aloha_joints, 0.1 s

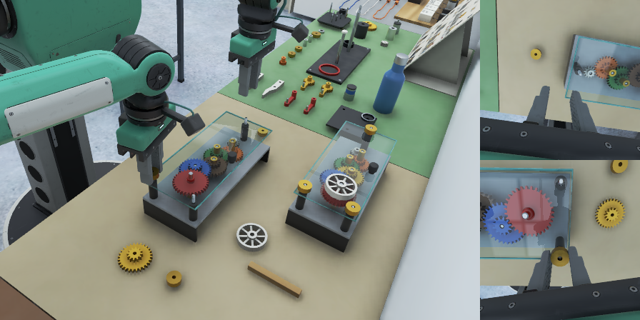R joints 94 49 -91 124 -88 90 -116, 469 -185 110, 0 0 -100, 20 -98 0, 24. L joints 97 35 -87 115 98 -94 80, 493 103 162, 0 0 -100, 0 -100 0, 30. Torso joints 502. Base. Camera 843 -570 605, -35 67 -65, 85 52 9
[1.690, 0.613, -1.516, 2.006, 1.709, -1.638, 1.405, 0.27, 1.633, 0.848, -1.589, 2.160, -1.528, 1.572, -2.029, 0.22, 0.502, 0.000, 0.000, 0.000]

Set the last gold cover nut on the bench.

[1.688, 0.613, -1.517, 2.006, 1.708, -1.638, 1.404, 0.27, 1.640, 0.847, -1.591, 2.152, -1.512, 1.574, -2.403, 0.00, 0.503, 0.000, 0.000, 0.000]
